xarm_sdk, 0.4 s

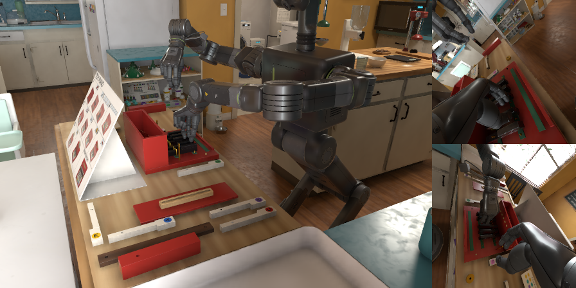R 338 -339 1072, 1 0 -100, 74 67 0, 22, tips 15 29 124, 23 66 126, 6 65 126, -10 40 66, -21 39 60. L 387 -164 931, 8 -2 -100, 7 100 -2, 20, tips 14 -30 125, 24 -64 126, 7 -64 126, -10 -40 66, -21 -39 59. Base. Camera 940 802 1416, -52 -75 -42, -82 57 1
right.set_servo_cartesian([337.7, -339.1, 1072.4, 179.8, 0.3, 132.0])
right.set_gripper_position(193)
right.move_thumb(15.2, 28.7, 124.4)
right.move_index(23.3, 65.7, 125.7)
right.move_middle(6.0, 65.3, 125.5)
right.move_ring(-9.6, 40.2, 65.8)
right.move_little(-20.6, 39.0, 59.6)
left.set_servo_cartesian([387.3, -164.4, 930.9, -179.0, 4.7, 176.0])
left.set_gripper_position(173)
left.move_thumb(14.5, -29.6, 124.8)
left.move_index(23.7, -64.1, 125.5)
left.move_middle(6.7, -64.3, 125.8)
left.move_ring(-10.0, -40.3, 66.2)
left.move_little(-21.0, -38.7, 59.4)
base.move(0.0, 0.0, 0.0)

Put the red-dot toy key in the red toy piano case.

right.set_servo_cartesian([337.6, -339.3, 1072.4, 179.8, 0.3, 132.0])
right.set_gripper_position(197)
right.move_thumb(15.3, 28.2, 125.1)
right.move_ring(-9.6, 40.2, 65.5)
right.move_little(-21.1, 38.9, 60.0)
left.set_servo_cartesian([386.7, -166.2, 954.9, -179.0, 4.7, 176.0])
left.set_gripper_position(175)
left.move_thumb(14.6, -29.7, 124.8)
left.move_index(23.6, -64.2, 125.6)
left.move_middle(6.7, -64.2, 125.8)
left.move_ring(-10.2, -40.7, 66.0)
left.move_little(-20.7, -38.6, 59.3)
